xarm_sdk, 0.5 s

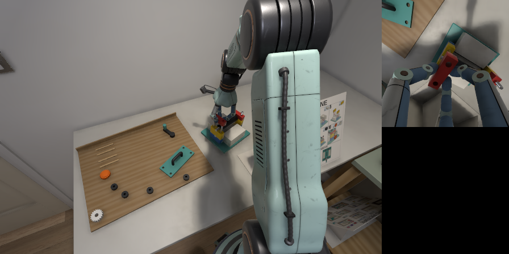R 393 -291 155, 0 8 -100, 1 -100 -8, 18, tips 0 -22 147, 11 9 145, -11 9 145. Base. Head -39 48. Camera 34 161 721, 52 -42 -74, -63 -78 0
arm.set_servo_cartesian([393.3, -291.5, 154.9, -175.6, -0.2, 0.5])
arm.set_gripper_position(107)
arm.move_thumb(0.0, -22.3, 146.8)
arm.move_index(10.6, 9.3, 145.3)
arm.move_middle(-11.0, 9.2, 145.2)
base.move(0.0, 0.0, 0.0)
head.move(-39.0, 48.0)

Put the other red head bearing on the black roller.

arm.set_servo_cartesian([393.3, -291.8, 147.8, -177.3, -1.0, 1.0])
arm.set_gripper_position(17)
arm.move_thumb(0.0, -13.2, 143.1)
arm.move_index(7.0, 4.2, 143.0)
arm.move_middle(-7.4, 4.3, 142.9)
base.move(-0.2, 0.0, 0.0)
head.move(-38.8, 48.0)
